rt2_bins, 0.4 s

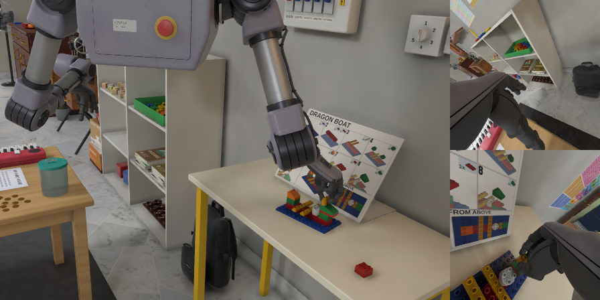R 214 -488 89, -1 -4 -100, -32 -95 4, 12, tips 15 34 124, 22 62 125, 5 59 125, -12 43 56, -28 40 52. L 487 386 219, 0 0 -100, -100 0 0, 96, tips 15 12 123, 26 -105 124, 5 -106 125, -16 -106 122, -40 -102 103. Base. Camera -952 -258 647, 94 8 -34, 10 -99 5

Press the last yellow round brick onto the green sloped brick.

0 128 128 167 129 128 137 165 128 118 128 129 138 128 128 138 128 128 126 134 128 127 132 128 128 128 128 128 128 0 128 128 128 128 128 128 128 128 128 128 128 128 128 128 128 128 128 128
